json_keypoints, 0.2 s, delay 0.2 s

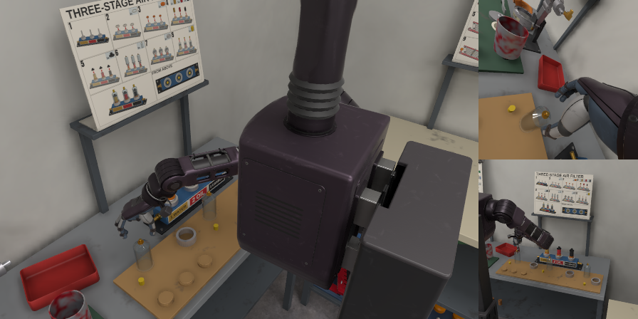R 475 -33 139, 0 0 -100, 82 57 0, 56, tips 12 5 105, 20 73 105, 5 74 105, -8 34 56, -18 33 50. Base. Camera -91 410 852, 42 -70 -58, -85 -53 2
{"arm": {"points": [474.5, -33.5, 259.3, 443.4, -55.3, 139.3, 505.6, -11.7, 139.3], "thumb": [12.1, 4.7, 104.7], "index": [20.4, 73.1, 105.0], "middle": [5.4, 73.6, 105.2], "ring": [-8.3, 33.9, 55.8], "little": [-18.0, 32.7, 50.1]}, "base": [0.0, 0.0, 0.000]}

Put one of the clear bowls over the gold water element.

{"arm": {"points": [474.5, -33.8, 234.2, 443.4, -55.5, 114.2, 505.6, -11.9, 114.3], "thumb": [12.1, 4.8, 104.8], "index": [20.3, 73.2, 105.0], "middle": [5.4, 73.7, 105.2], "ring": [-8.3, 34.0, 55.8], "little": [-17.8, 32.6, 50.1]}, "base": [0.1, 0.0, 0.000]}
